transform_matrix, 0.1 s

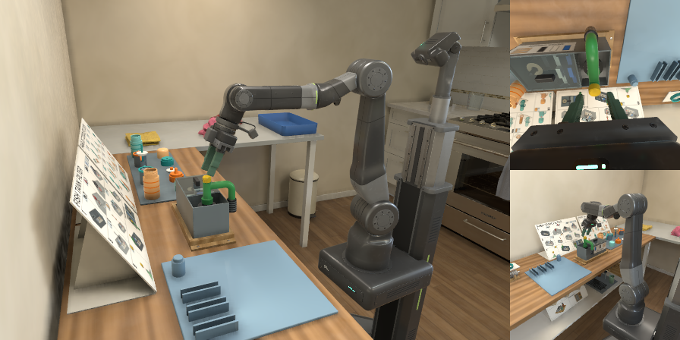R 559 -187 220, 41 -1 -91, 5 100 1, 44. Base. Camera 908 745 573, -45 -83 -34, -88 47 3
matrix: -0.910 0.054 0.411 0.559 0.053 0.998 -0.014 -0.187 -0.411 0.009 -0.912 0.220; gripper: 0.044
base: 0.000 0.000 0.000

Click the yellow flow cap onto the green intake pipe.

matrix: -0.910 0.054 0.411 0.547 0.053 0.999 -0.014 -0.186 -0.411 0.009 -0.912 0.260
